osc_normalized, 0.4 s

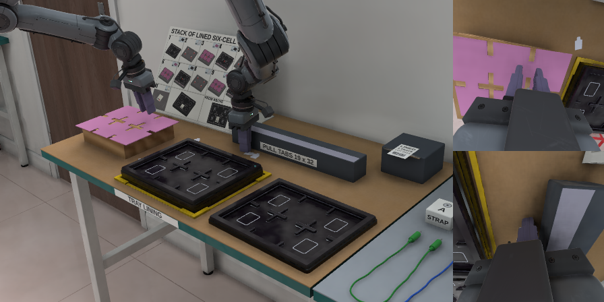R 379 -2 12, 0 2 -100, 97 25 0, 0. L 269 300 103, 21 0 -98, 0 -100 0, 24. Base. Camera -727 -1087 732, 62 66 -42, 70 -71 -7

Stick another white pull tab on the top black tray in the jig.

[-0.024, -0.007, -0.002, 0.000, 0.000, 0.000, 1.00, 0.000, 0.000, 0.000, 0.000, 0.000, 0.000, 0.50, 0.000, 0.000, 0.000]
